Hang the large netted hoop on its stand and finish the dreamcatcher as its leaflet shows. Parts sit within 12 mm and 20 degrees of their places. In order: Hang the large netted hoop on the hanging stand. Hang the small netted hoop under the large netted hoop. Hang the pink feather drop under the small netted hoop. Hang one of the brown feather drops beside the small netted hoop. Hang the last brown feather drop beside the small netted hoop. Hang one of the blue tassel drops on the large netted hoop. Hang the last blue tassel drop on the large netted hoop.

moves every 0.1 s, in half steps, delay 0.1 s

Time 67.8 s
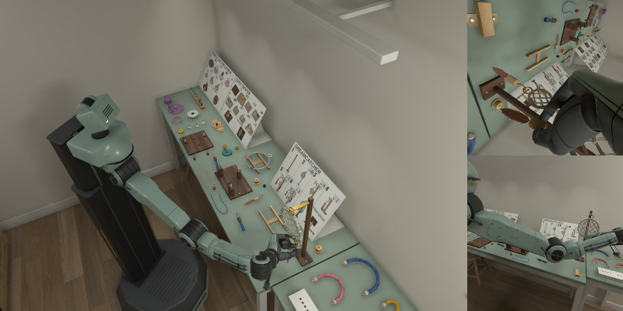C544 R539817437587542527460528587005t521539648i521572650m508553581r486550572e437799448

hold
hold
hold
R498502501t500502500m500500501
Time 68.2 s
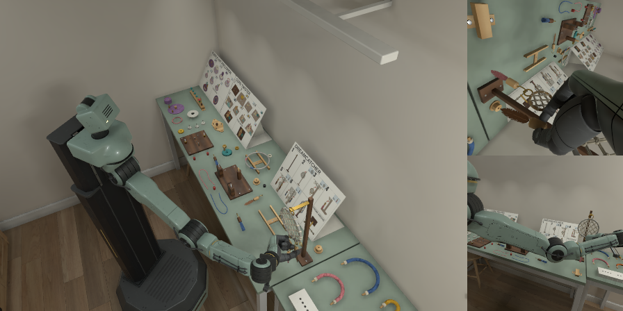C544 R539818437586542528460525588005t521539648i521572650m508553581r486550572e437799447

R498504501t500501500i500499500m500500501
Rt500499500i500501500m500500499
R500500503m500500499
Rt500499500i500501500
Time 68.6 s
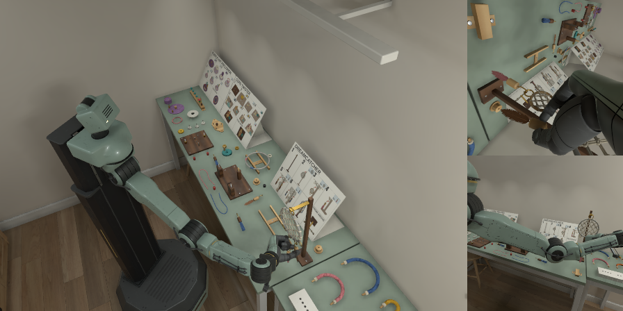C544 R539819437586542527460525588007t521537649i521573650m508553581r486550572e437799448

R498500501t500499500i500502500
R493500497t500497500i499504500
R488500494t500495500i499506500m500500503r500499502
R477500489t499497500m500498504r500499505
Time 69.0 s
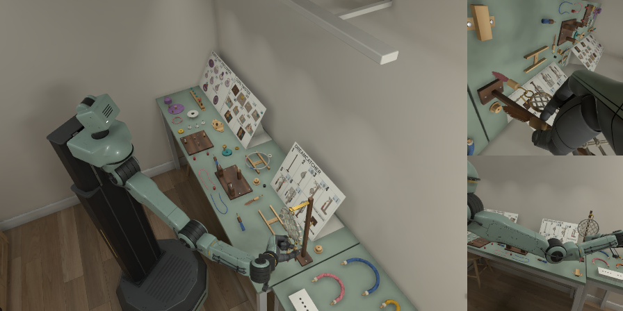C544 R537819437586542527460525588011t520535649i521577650m508553582r486550573e436801447

R468498486t499498500m500498505r500499505
R467498485m500499504r500500504
R473498487r500500503
R485500493m500501502
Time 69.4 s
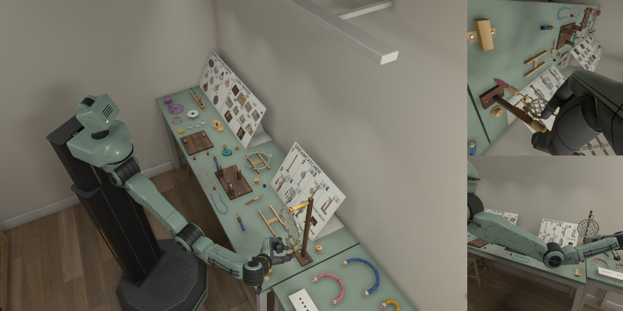C544 R531818434586542527460526588014t520533649i520580650m508551587r486549579e432805446

hold
Rm500501502
hold
hold
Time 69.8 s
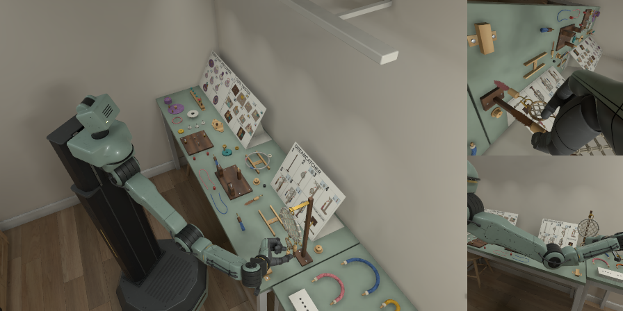C544 R530818434586542527460525588014t520533649i520580650m508552589r486549580e432805446

hold
R486502495503506500500t500499500
R474508492507514500500
R469514498517528500500
R467518509524538500500
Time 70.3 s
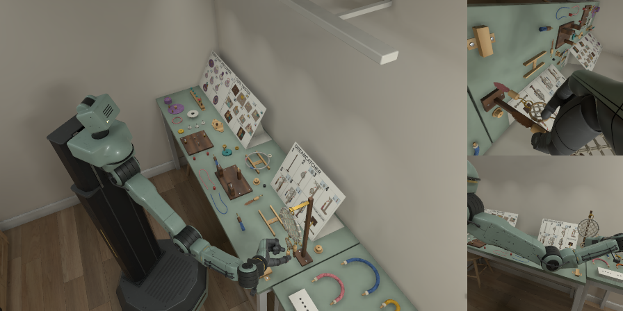C544 R527819432588542522467522592015t520532649i520580650m508552589r486549580e426814448

R469520525531542502500
R469516539537544503500
R469514552541544505500
R468512562542544507500
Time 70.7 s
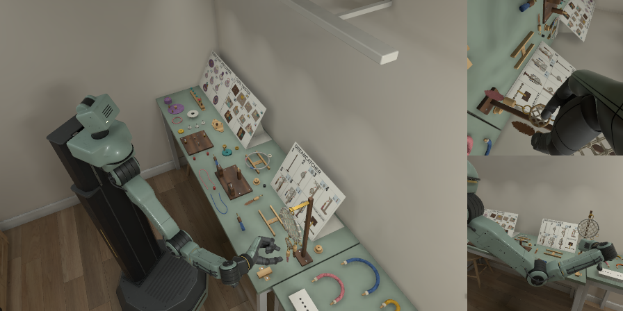C544 R520823438591541502499497600015t520532649i520580650m508552589r486549580e411834460

R470510568543542508500
R474510573543540511500
R478512575541538512500
R482514574537536513500
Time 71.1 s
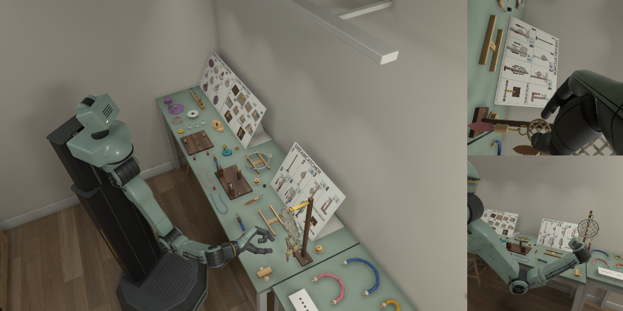C544 R514826452585551488532468589015t520532649i520580650m508552589r486549580e398847477

R487516574534536513500
R491516570529536513500
R494516566525536511500
R496514562521536509500
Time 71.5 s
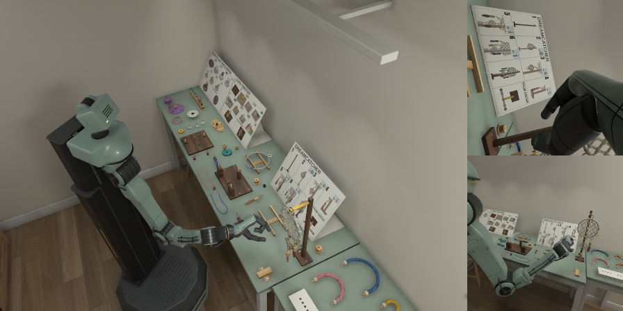C544 R511830466576562481555455570015t520532649i520580650m508552589r486549580e391852488

R499510560520534508500
R500508559517534507500
R502504558515532504500
R504500556514530499500
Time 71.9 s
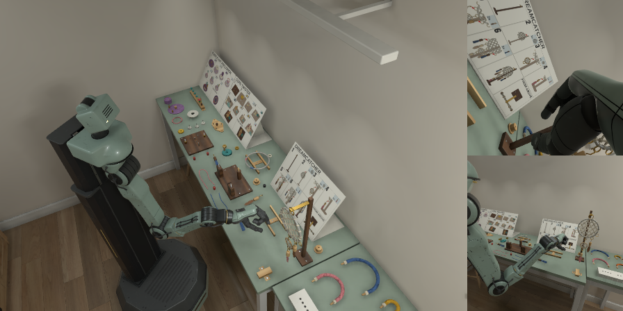C544 R510833480563572471576450542015t520532649i520580650m508552589r486549580e384855499

R507498557514530499500
R510496559516530498500
R513496562518528497500
R515498565520528498500
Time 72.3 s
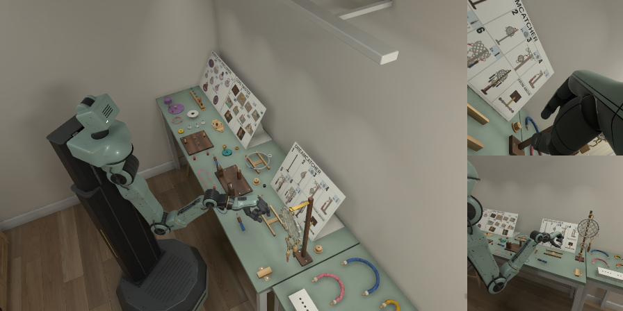C544 R511832493557575466582446517015t520532649i520580650m508552589r486549580e385855504

R516500567527530500500
R520506569533530501500
R520512572538534505500
R519518575543536508500
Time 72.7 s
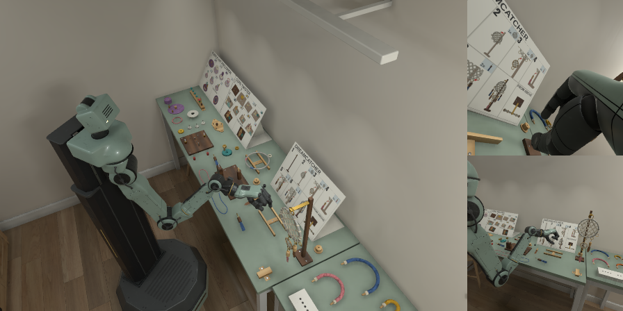C544 R515833508549582471583446485015t520532649i520580650m508552589r486549580e394852511

R515522575544538510500
R511528573545538514500
R504528571543540518500
R498530568540542521500
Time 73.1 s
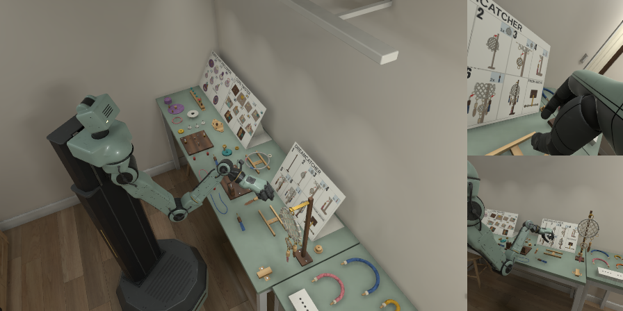C544 R517840526535593489576465446015t520532649i520580650m508552589r486549580e407846521

R491534566536540523500
R486538559532538524500
R488536541521528519500
R492536523511516512500
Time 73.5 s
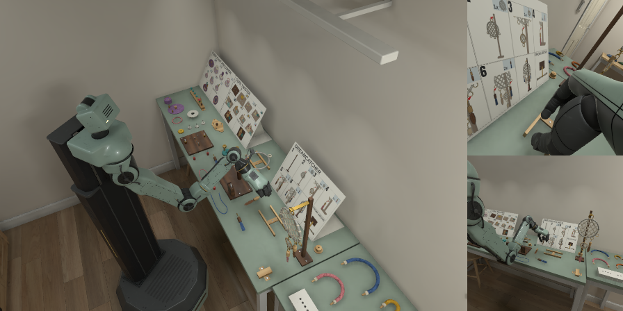C544 R514848540519598505559493419015t520532649i520580650m508552589r486549580e416839528

R494526509505506506500
hold
hold
hold
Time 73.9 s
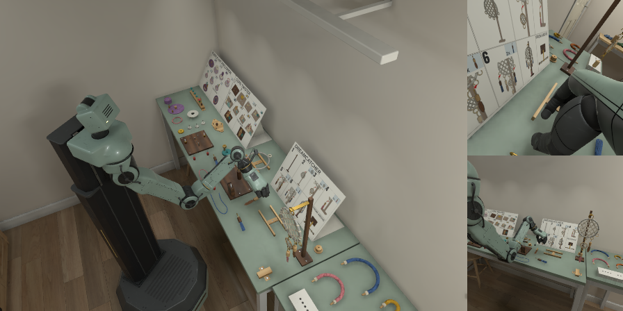C544 R513852542515599508555498417015t520532649i520580650m508552589r486549580e416839529

R485522511502502499500
R469544522502504499500
R463552527500504500500
R466548525500504500500
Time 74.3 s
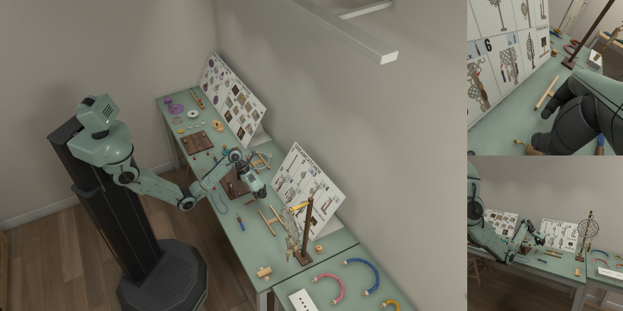C544 R508860546516598508553498415015t520532649i520580650m508552589r486549580e411842529

R479542515
R492534506
R497526502501500502500
R498520501
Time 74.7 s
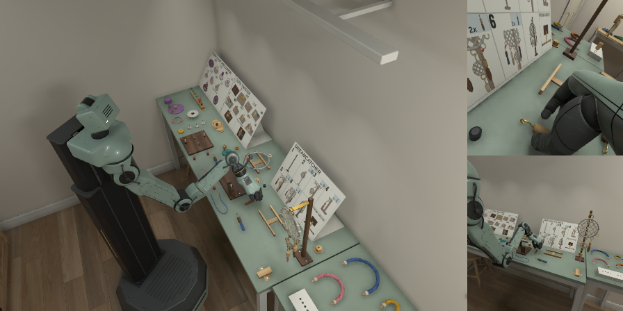C544 R505868548516598508552499415015t520532649i520580650m508552589r486549580e407844528

R500512500
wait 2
R500500500
Rt500502500i500498500
Rt500505500i501494500
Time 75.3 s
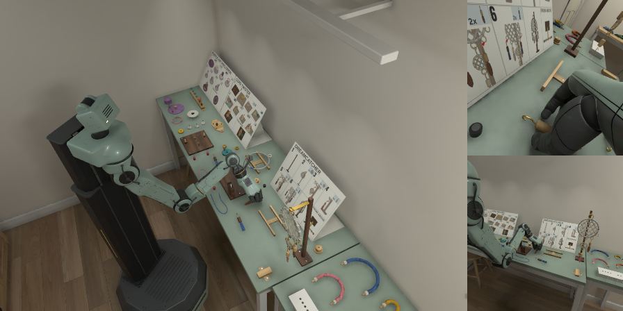C544 R505869548515598508552499415015t520532649i520580650m508552589r486549580e406844528

R500502500t500505500
Rt500505500i501494500
Rt500504500i500495500
Rt500504500i500495500
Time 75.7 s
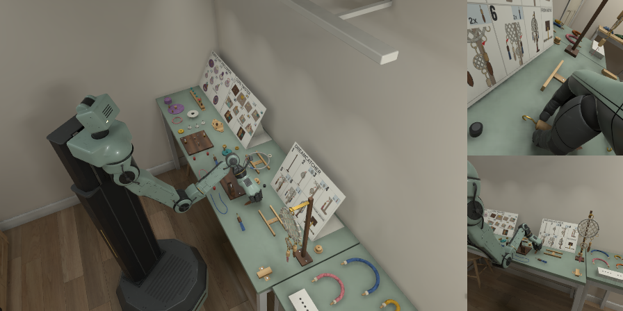C544 R505869548516598508552499415006t520538649i521573651m508552590r486549580e406845528

Rt500501499i500498499
R500498500t500504498i501495498m500500498r500500498
R500492500t500505498i501495498m500499496r500500496
R500482500
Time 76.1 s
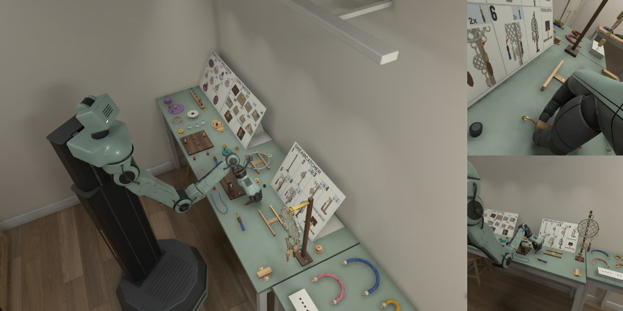C544 R505869548515598508552499415004t520538648i521571650m508552588r486549578e407844528

R500470500m500500496r500500497
R500458497502500499500m500500496r500500497
R505438486505502494500r500500497
R511424470512504486500m500500497r500501497
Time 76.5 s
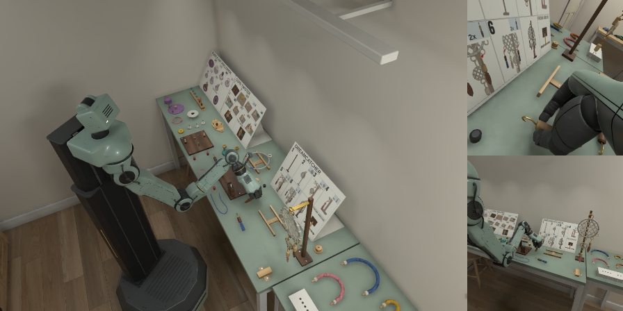C544 R506859547518598510552499415004t519538648i521571650m508552583r486549573e409843529

R512428442523508474500
R514442416531510461500m500501498
R508450398534510455500
R502454393534510455500
